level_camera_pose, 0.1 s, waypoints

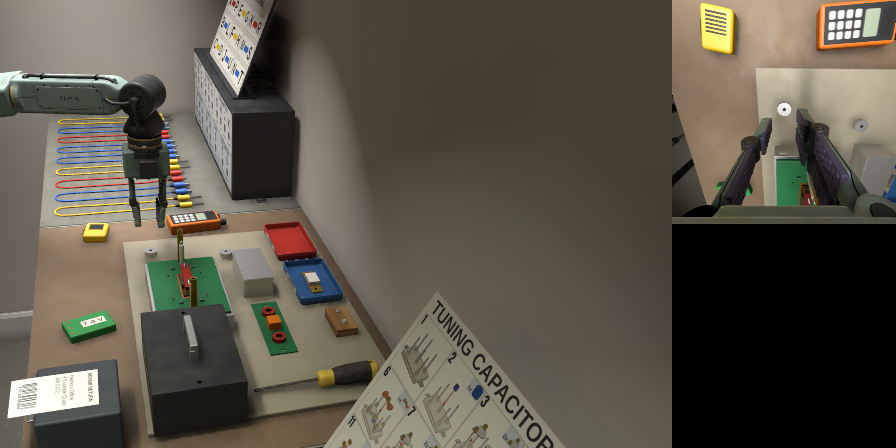R -325 648 1262, 0 100 0, 95 0 32, 31. Base. Camera 750, 3 45 89, 100 -7 0
R419662565500600500595500532031 B500500500

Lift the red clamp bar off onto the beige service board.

R424650558500600500595501532028
